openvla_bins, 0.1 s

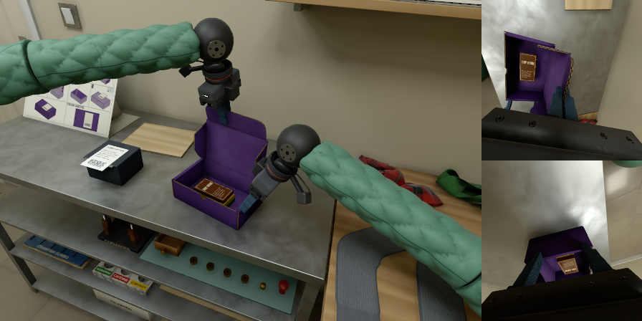R 33 95 720, -40 60 70, -56 45 -70, 75. L -40 -111 753, 9 68 73, 53 -65 54, 2. Base. Camera 563, 5 -82 -57

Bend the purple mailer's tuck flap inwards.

128 128 128 128 128 128 174 128 129 128 141 134 121 0 128 128 128
